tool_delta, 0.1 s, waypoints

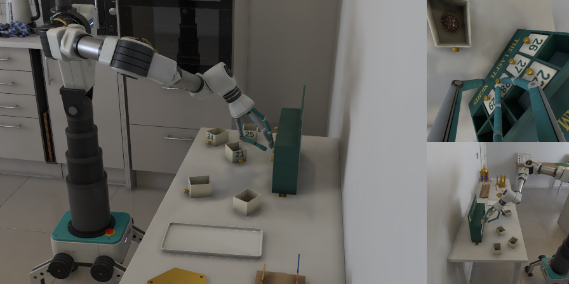R 190 788 1660, 58 81 -6, 81 -58 -9, 17, tips 0 -18 200, 12 7 200, -12 7 200. Base. Camera 879, 0 42 91, 100 0 0

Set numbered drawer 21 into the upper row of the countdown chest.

R508476478525537447499t500503500i500500500m500500500 B500500500
